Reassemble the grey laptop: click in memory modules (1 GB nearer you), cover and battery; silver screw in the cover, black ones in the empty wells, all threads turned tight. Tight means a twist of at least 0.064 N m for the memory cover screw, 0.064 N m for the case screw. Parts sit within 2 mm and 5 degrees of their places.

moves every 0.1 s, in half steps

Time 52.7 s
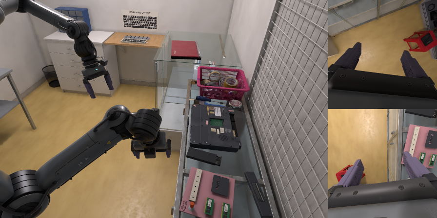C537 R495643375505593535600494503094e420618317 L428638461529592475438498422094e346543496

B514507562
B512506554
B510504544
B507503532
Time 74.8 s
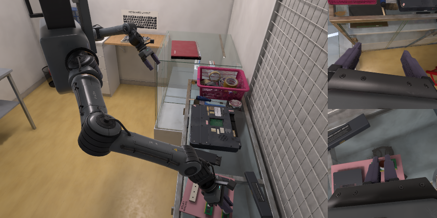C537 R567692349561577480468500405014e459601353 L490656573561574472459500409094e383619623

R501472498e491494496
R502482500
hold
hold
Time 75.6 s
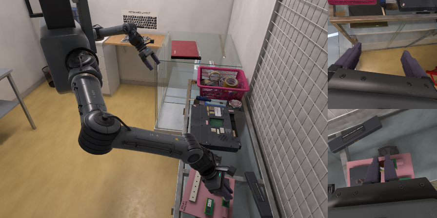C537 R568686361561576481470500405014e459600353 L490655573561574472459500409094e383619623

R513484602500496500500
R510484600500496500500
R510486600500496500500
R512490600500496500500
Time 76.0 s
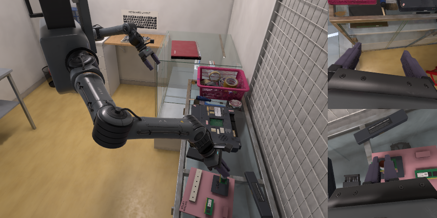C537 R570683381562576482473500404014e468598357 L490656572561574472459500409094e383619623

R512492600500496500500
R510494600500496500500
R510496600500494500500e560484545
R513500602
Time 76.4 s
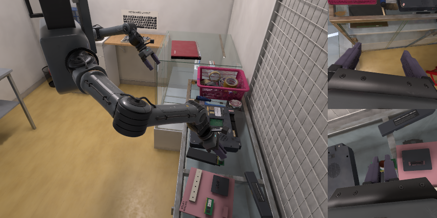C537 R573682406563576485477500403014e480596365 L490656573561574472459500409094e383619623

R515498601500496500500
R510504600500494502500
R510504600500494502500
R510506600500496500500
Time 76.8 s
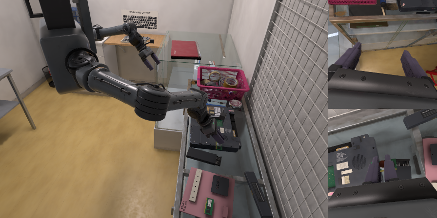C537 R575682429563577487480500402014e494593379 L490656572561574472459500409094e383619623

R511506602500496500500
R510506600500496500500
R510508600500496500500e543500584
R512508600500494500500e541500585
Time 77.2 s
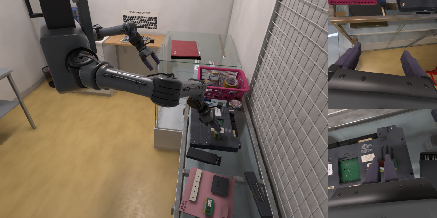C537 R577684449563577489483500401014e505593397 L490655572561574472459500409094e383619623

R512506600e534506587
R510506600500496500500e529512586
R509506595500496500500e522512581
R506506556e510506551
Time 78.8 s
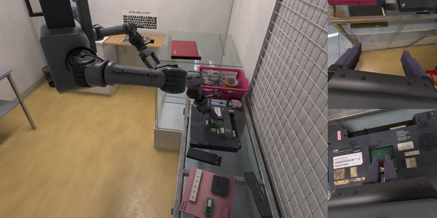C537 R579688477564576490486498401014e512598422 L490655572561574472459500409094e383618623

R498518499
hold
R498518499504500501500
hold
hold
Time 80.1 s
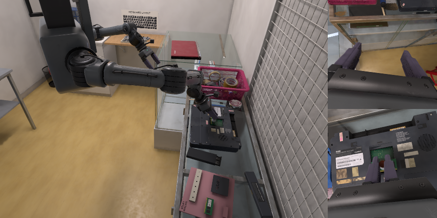C537 R578686476564577491486500401014e512597421 L490655573561574472459500409094e383618623

hold
R499508502
R499514502
R499514502
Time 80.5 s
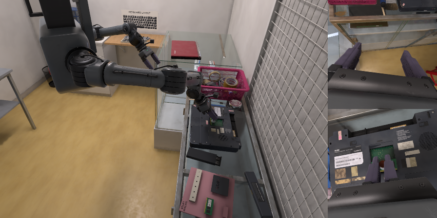C537 R578688477564577491486500401014e512598421 L490655573561574472459500409094e383618623

R500510500
R502510500
R500510500
hold
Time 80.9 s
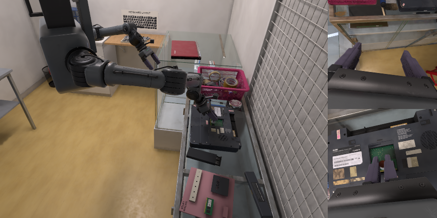C537 R579690477564576491486500401014e512599422 L490655572561574472459500409094e383618623

R498506500
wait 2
R500498500
R500494500
R500494500
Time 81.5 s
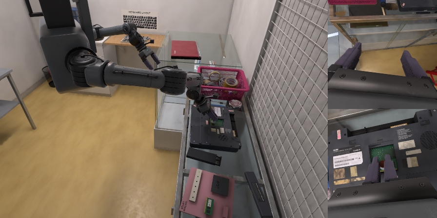C537 R578689477564577491486500401014e512598422 L490656573561574472459500409094e383618623

R500500500
R500506500
R500510500
hold
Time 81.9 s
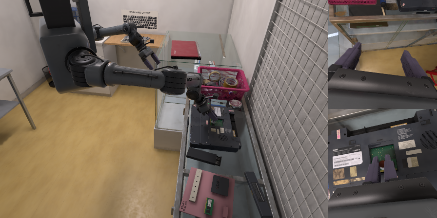C537 R579690477564576491486500401014e512599422 L490655573561574472459500409094e383618623

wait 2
R500498500
R500494498
hold
R500500500
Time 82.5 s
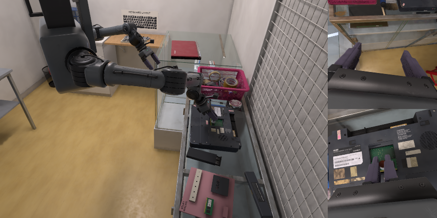C537 R579689477564577491486500401014e512598421 L490656573561574472459500409094e383618623

R500506500
R500510500
hold
hold
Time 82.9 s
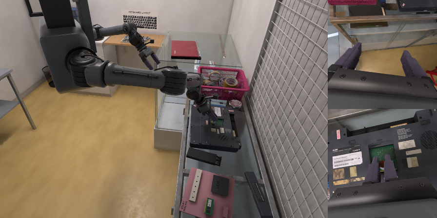C537 R579690477564576491486500401014e512599422 L490655573561574472459500409094e383618623

hold
R500498500
R500494500
hold
R500500500
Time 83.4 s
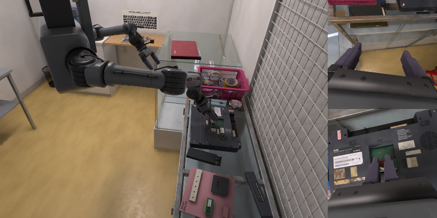C537 R579689477564577491486500401014e512598422 L490655573561574472459500409094e383618623

R500506500
R500510500
hold
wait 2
R500498500
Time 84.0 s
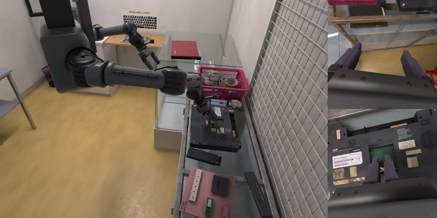C537 R579690477564576491486500401014e512599422 L490655572561574472459500409094e383618623

R500488500e502486501
R500480500
R502480500
R502488500
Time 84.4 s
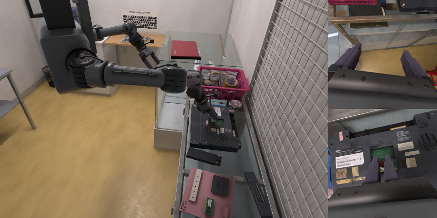C537 R578687477564577491486500401014e512596422 L490655573561574472459500409094e383619623

hold
hold
hold
hold
R500508500
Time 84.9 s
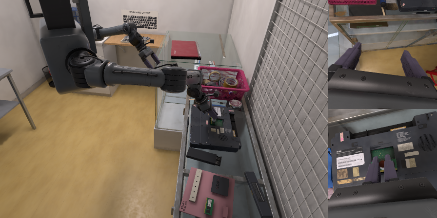C537 R579686477564577491486500401014e512596421 L490655573561574472459500409094e383619623

R498516500
R498514500
R500510500
R502510500
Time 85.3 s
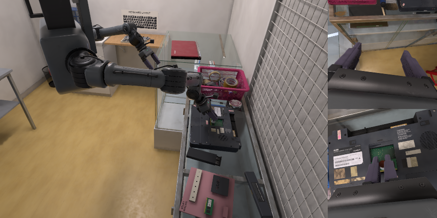C537 R578689477564577491486500401014e512598422 L490655573561574472459500409094e383619623

R500510500
R500506500
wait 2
R500502500
R500500500500500500519
hold
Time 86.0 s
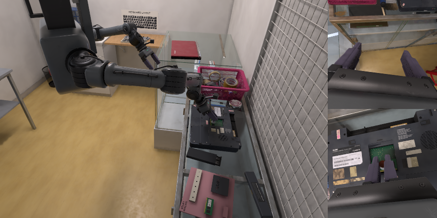C537 R579690477564576491486500401014e512598422 L490656573561574472459500409094e383619623

hold
hold
hold
hold
hold
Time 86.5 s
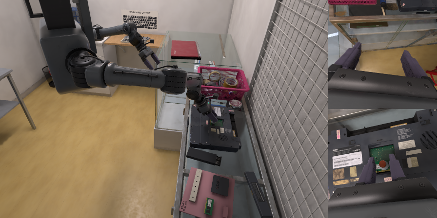C537 R579690477564576491486500401033e512598422 L490655573561574472459500409094e383619623

R500510500
R498518500
R498520500
R498516500
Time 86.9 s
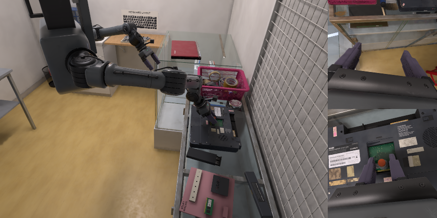C537 R578693477564576491486500401033e512600423 L490655573561574472459500409094e383619623

R498514499
R498514499
R496520499
R496526499
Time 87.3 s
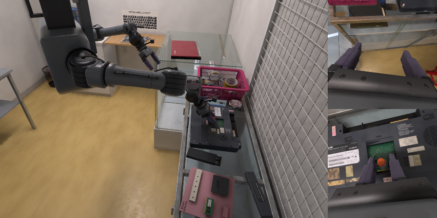C537 R578694477565576491486500401033e512601423 L491655572561574472459500409094e383619623

R493532498
R493538498
hold
R493534498
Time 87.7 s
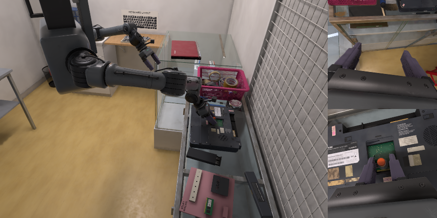C537 R578694477565575491486500401033e512601423 L491656572561574472459500409094e383619623

R498518499
R500502500
R502484500
R504470501
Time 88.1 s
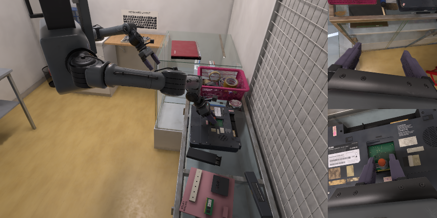C537 R578692477564576491486500401033e512600423 L490656573561574472459500409094e383619623

R504476499
hold
R498500500
R500500502500500500467
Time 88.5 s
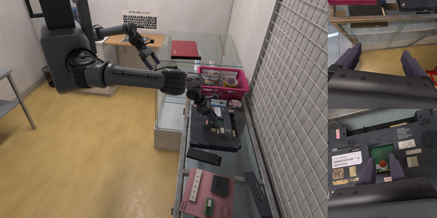C537 R578690477564576491486500401033e512599422 L490655573561574472459500409094e383619623

hold
hold
hold
hold
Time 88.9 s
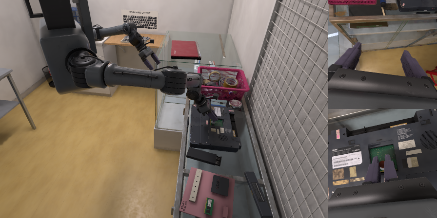C537 R579690477564576491486500401014e512599422 L490655572561574472459500409094e383619623

hold
hold
R500498500
R500496500
hold
R500494502
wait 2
R500496498512500497500
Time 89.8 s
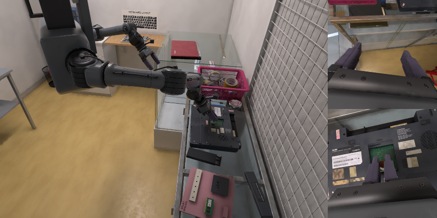C537 R579690477564577491486500401014e512599422 L490655572561574472459500409094e383619623

R499498496524500496500
R499498496530500497500
R499494496532500496500e486496433
R497480497524500496500
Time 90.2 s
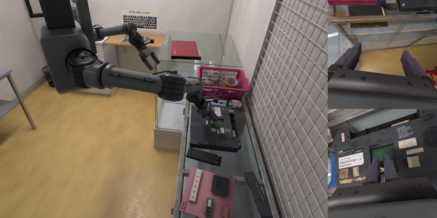C537 R579689476565575504486517402014e510599411 L490655572561574472459500409094e383619623

R496466491510500498500
R487472462490500502500
R477480438476500504500
R471484423470500505500
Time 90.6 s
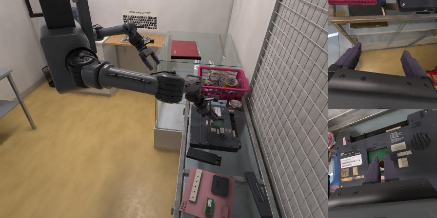C537 R576683468565576502487514402014e508595404 L490656573561574472459500409094e383619623

R471488423472502505500
R482494451482502502500
hold
R500500500498500500500
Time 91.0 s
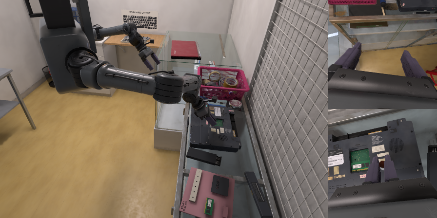C537 R572681458564576491486500401014e507593400 L490656572561574472459500409094e383619623

hold
hold
R488502458500502500500e484490467
R473502416500504500500e466492428
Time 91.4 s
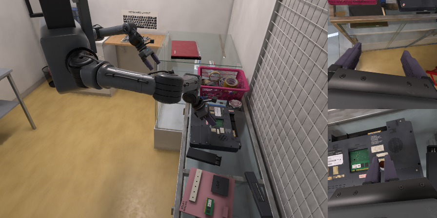C537 R571681455564576490485500401014e505592398 L490655573561574472459500409094e383619623

R467504399500506500500
R468504403500506500500
R471502408500506500500
R468504405500506500500
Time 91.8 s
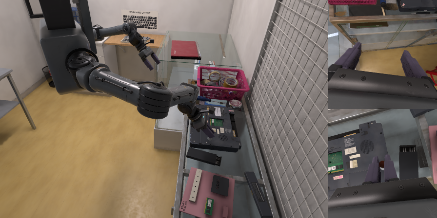C537 R565682435564576488482500402014e494593379 L490655573561574472459500409094e383619623

R468504403500506500500
R470502404500506500500
R471502406500506500500
R471502406500506500500
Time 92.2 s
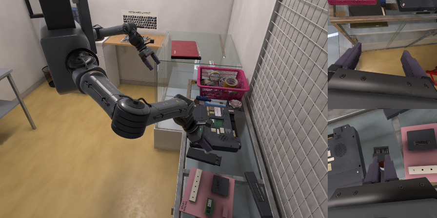C537 R557682411563576485476500403014e477597362 L490655573561574472459500409094e383619623

R469502407500506500500
R468502405500506500500
R468502405500506500500
R470502404500506500500
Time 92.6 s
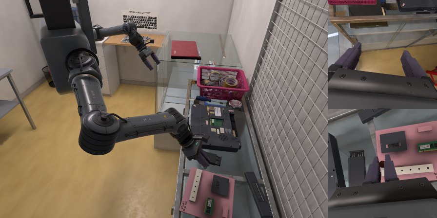C537 R550683390562577482472500404014e457600352 L490655573561574472459500409094e383619623

R470504404500506500500e414514476
R472504412500506500500e424514484
R481502447
R494500483
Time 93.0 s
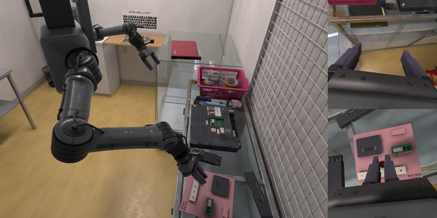C537 R545683372561577480468500405014e441603348 L490656572561574472459500409094e383619623

hold
hold
hold
R514508466
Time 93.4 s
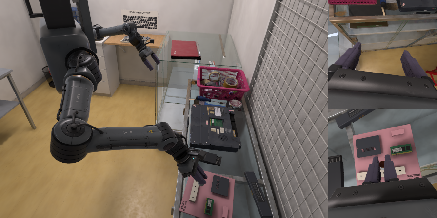C537 R545683372561577480468500405014e441603348 L490656573561574472459500409094e383619623

R526518430
R530522419e504502501
R526524428e509506502
R516530455
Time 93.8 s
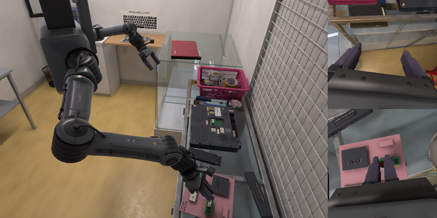C537 R551688356561577480468500405014e443603348 L490656572561574472459500409094e383619623

R506532482
R500528498
R496520501
R498510500
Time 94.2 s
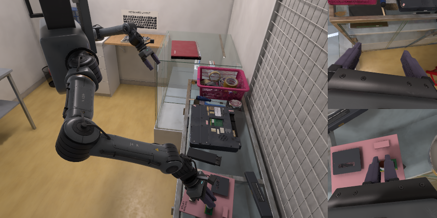C537 R552693354561576480468500405014e446602349 L490655572561574472459500409094e383619623

R496506501
R496496501
R498484500
R502472500
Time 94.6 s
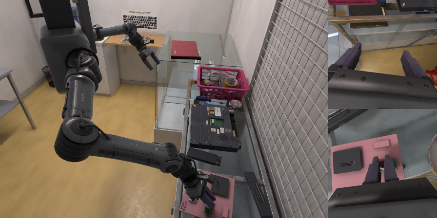C537 R552692354561577480468500405014e445602348 L490656573561574472459500409094e383619623

R501472498
R500482500
hold
hold
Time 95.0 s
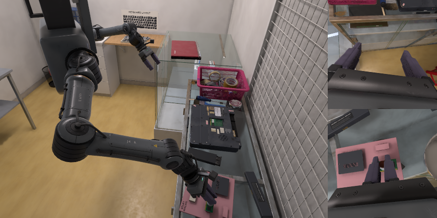C537 R552688354561577480468500405014e443602348 L490655572561574472459500409094e383619623

hold
R512494542500498500500
R525488585500496500500e539502509
R533484601498496500500
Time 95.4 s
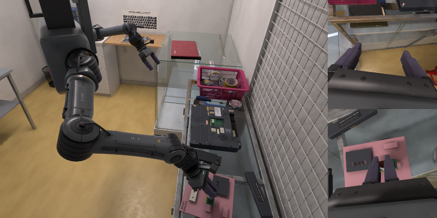C537 R554687360561577480469500405014e448602349 L490656572561574472459500409094e383619623

R532484599500496500500
R530486598500496500500
R528486598500496500500
R531488600500496500500
